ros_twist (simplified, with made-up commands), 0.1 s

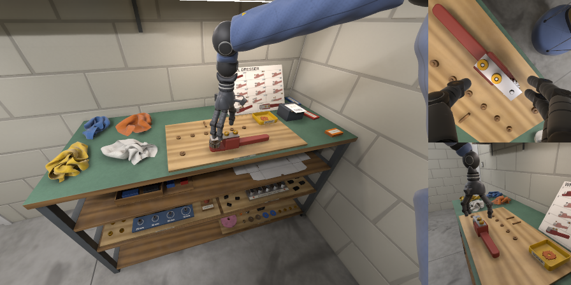R 757 -135 120, 0 0 -100, -79 61 0, 114, tips 0 -71 177, 15 67 179, -15 65 178. Camera 143 -14 512, 79 -9 -60, -12 -99 0

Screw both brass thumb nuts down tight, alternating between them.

twist: {linear: {x: -0.004, y: 0.000, z: 0.006}, angular: {x: -0.07, y: 0.03, z: 1.83}}
gripper: {position: 0.099}
thumb: {thumb_x: 0.000, thumb_y: 0.024, thumb_z: 0.001}
index: {index_x: 0.000, index_y: -0.034, index_z: 0.000}
middle: {middle_x: 0.000, middle_y: -0.043, middle_z: 0.000}
